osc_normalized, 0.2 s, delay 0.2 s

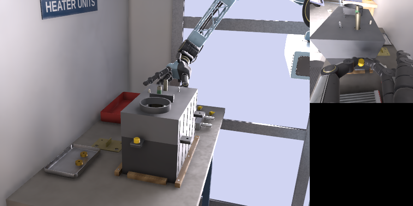R 618 -86 198, 9 86 -51, 100 -8 5, 12, tips 0 -19 173, 30 106 172, 0 16 176, -30 105 172. Base. Camera 276 1221 651, 28 -89 -35, -95 -30 2

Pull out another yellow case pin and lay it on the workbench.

[-0.002, -0.008, 0.027, -0.007, 0.000, 0.000, 1.00, 0.000, -0.065, 0.033, 0.000, -0.010, 0.003, 0.000, 0.097, 0.063, 0.000, -0.018, 0.009, 0.000, 0.000, 0.000]
